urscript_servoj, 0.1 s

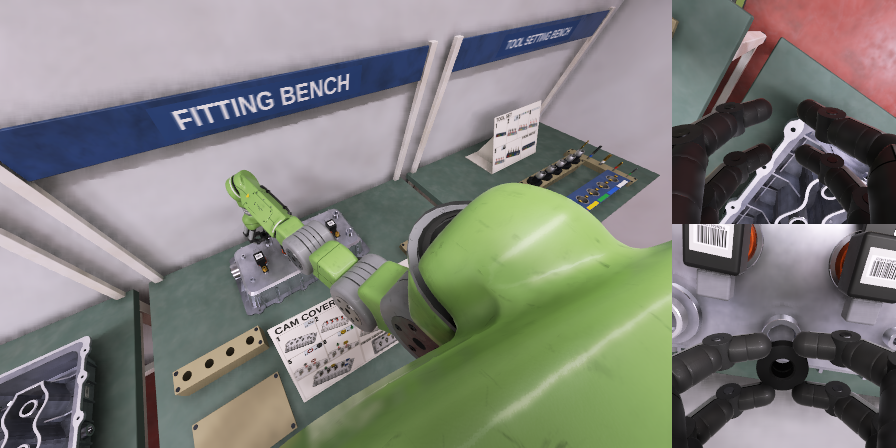R joints -6 36 28 30 142 115 54, 651 -136 111, 0 0 -100, -7 100 0, 13, tips 19 -15 130, 18 14 131, -18 13 131, -18 -14 131. L joints 76 -51 91 71 57 -144 -85, 152 491 167, 0 0 -100, -41 91 0, 16, tips 18 16 147, 18 -16 147, -18 -16 147, -18 17 147. Torso joints 845. Base. Head -38 52. Camera 93 -45 811, 49 -38 -78, -61 -79 0
servoj([-0.1062, 0.6266, 0.4888, 0.5239, 2.4750, 2.0103, 0.9376]) # right
rq_move(230) # right
set_thumb([0.019, -0.015, 0.130]) # right
set_index([0.018, 0.014, 0.131]) # right
set_middle([-0.018, 0.013, 0.131]) # right
set_ring([-0.018, -0.014, 0.131]) # right
servoj([1.3331, -0.8974, 1.5826, 1.2471, 0.9862, -2.5065, -1.4908]) # left
rq_move(222) # left
set_thumb([0.018, 0.016, 0.147]) # left
set_index([0.018, -0.016, 0.147]) # left
set_middle([-0.018, -0.016, 0.147]) # left
set_ring([-0.018, 0.017, 0.147]) # left
set_torso([0.845])
set_base([0.000, 0.000, 0.0000])
set_head([-0.6623, 0.9001])

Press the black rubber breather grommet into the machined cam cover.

servoj([-0.1048, 0.6463, 0.4355, 0.5174, 2.5041, 1.9538, 0.9572]) # right
rq_move(255) # right
set_thumb([0.019, -0.012, 0.129]) # right
set_index([0.018, 0.006, 0.128]) # right
set_middle([-0.018, 0.005, 0.127]) # right
set_ring([-0.018, -0.004, 0.125]) # right
rq_move(221) # left
set_thumb([0.019, 0.016, 0.147]) # left
set_index([0.018, -0.017, 0.147]) # left
set_base([0.000, 0.000, -0.0001])
